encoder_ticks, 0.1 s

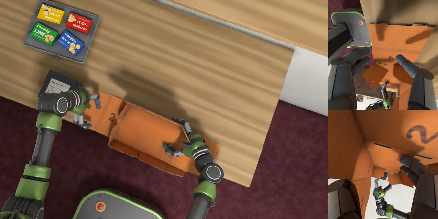R joints 2 10 57 89 -44 120, 566 -57 817, 10 75 -65, -94 -14 -31, 86, tips 0 -58 145, 12 44 144, -12 47 147. L joints 13 6 82 28 -63 161, 516 238 839, -17 -31 -94, 98 -12 -14, 59, tips 0 39 145, 12 -38 147, -12 -38 146. Torso joints 735. Base. Camera 427 -82 2309, 14 6 -99, 40 -92 0
2072,2157,2691,3061,1551,3418,86,0,-58,145,12,44,144,-12,47,147,2197,2112,2985,2364,1327,3879,59,0,39,145,12,-38,147,-12,-38,146,735,0,0,2048

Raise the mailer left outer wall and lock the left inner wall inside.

2070,2153,2671,3109,1550,3348,70,0,-52,146,12,47,146,-12,47,147,2138,2267,2782,2224,1349,3927,60,0,38,145,12,-37,147,-12,-37,146,734,0,0,2048
